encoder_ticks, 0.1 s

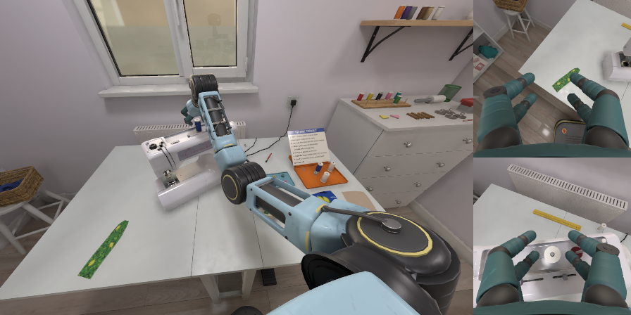R joints 66 -6 11 64 -12 -86 86, 735 -258 1068, 67 -5 -74, -7 -100 1, 46, tips 19 -31 132, 19 31 131, -19 30 131, -19 -29 131. L joints 115 81 -95 134 -107 80 -31, 474 291 1079, 64 5 -77, 9 -100 0, 51, tips 19 34 131, 19 -33 131, -19 -33 131, -19 33 131. Torso joints 664. Base. Head -34 40. Camera 124 -47 1373, 63 -43 -65, -57 -82 0
2797,1983,2171,2778,1906,1069,3026,46,19,-31,132,19,31,131,-19,30,131,-19,-29,131,3358,2973,971,3571,830,2961,1690,51,19,34,131,19,-33,131,-19,-33,131,-19,33,131,664,0,0,2048,1656,2505

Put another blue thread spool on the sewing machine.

2785,1976,2167,2875,1903,985,3012,44,19,-31,132,19,31,131,-19,29,131,-19,-29,131,3358,2974,972,3572,830,2961,1690,51,19,34,131,19,-34,131,-19,-34,131,-19,33,131,664,0,0,2048,1656,2505
